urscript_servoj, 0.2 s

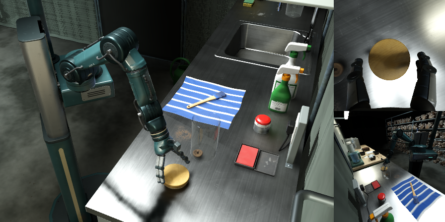R joints 103 -50 46 116 35 -14 69, 252 -478 45, 19 -46 -87, -93 -37 0, 106, tips 0 -64 122, 10 63 123, -10 63 123. Torso joints 801. Camera -55 -1186 918, 29 73 -62, 93 -37 0
servoj([1.7896, -0.8749, 0.8074, 2.0187, 0.6118, -0.2360, 1.2114])
rq_move(0)
set_thumb([0.000, -0.064, 0.122])
set_index([0.010, 0.063, 0.123])
set_middle([-0.010, 0.063, 0.123])
set_torso([0.801])

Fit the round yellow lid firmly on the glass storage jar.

servoj([1.7708, -0.8513, 0.8653, 2.0088, 0.5025, -0.2768, 1.3190])
set_index([0.010, 0.062, 0.123])
set_middle([-0.010, 0.062, 0.124])
